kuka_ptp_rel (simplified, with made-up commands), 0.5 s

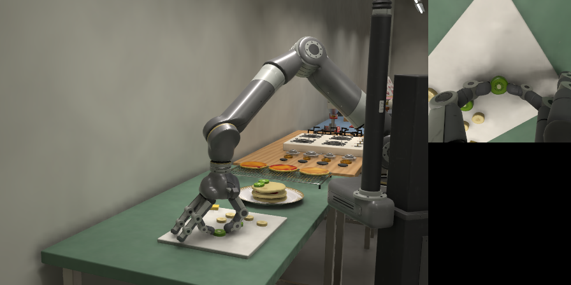R joints -57 41 44 101 -52 61 6, 63 559 20, 0 2 -100, -7 100 2, 28, tips 0 -28 158, 30 120 161, 0 23 160, -30 119 162. Torso joints 666. Base. Camera -1219 970 510, 94 -29 -17, -29 -96 1

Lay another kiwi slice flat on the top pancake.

PTP_REL {A1 0.26, A2 -0.58, A3 0.33, A4 -0.14, A5 0.34, A6 0.72, A7 -0.63}
GRIP(24.3)
SET_index({index_x 0.0, index_y 0.2, index_z -0.9})
SET_ring({ring_x 0.0, ring_y 1.2, ring_z -1.2})
